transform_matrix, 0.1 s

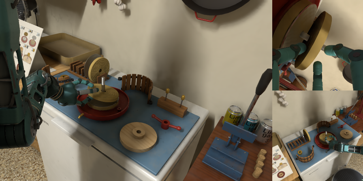R 429 25 115, 89 -40 -20, 18 -8 98, 37, tips 0 -33 153, 20 12 151, -20 12 152. Base. Camera -188 -418 611, 78 30 -54, 41 -91 8
matrix: 0.408 0.183 0.894 0.429 0.913 -0.084 -0.400 0.025 0.002 0.980 -0.201 0.115; gripper: 0.037; thumb: 0.000 -0.033 0.153; index: 0.020 0.012 0.151; middle: -0.020 0.012 0.152
base: 0.000 0.000 0.000

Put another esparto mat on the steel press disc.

matrix: 0.408 0.192 0.892 0.428 0.913 -0.091 -0.398 0.026 0.005 0.977 -0.213 0.114; gripper: 0.039; thumb: 0.000 -0.032 0.153; index: 0.022 0.013 0.152; middle: -0.023 0.013 0.152
